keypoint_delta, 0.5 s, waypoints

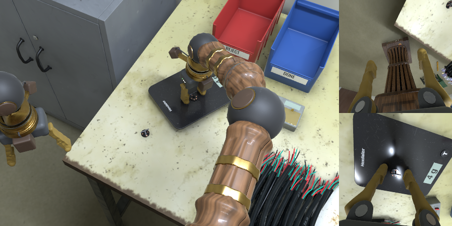R 68 860 604, -6 99 9, 84 0 54, 40. L -274 704 346, 0 100 0, 96 0 29, 100. Camera 897, 0 85 53, 100 0 0

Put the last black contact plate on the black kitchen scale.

R464462470496499505498500502 L500500500500500500500500500
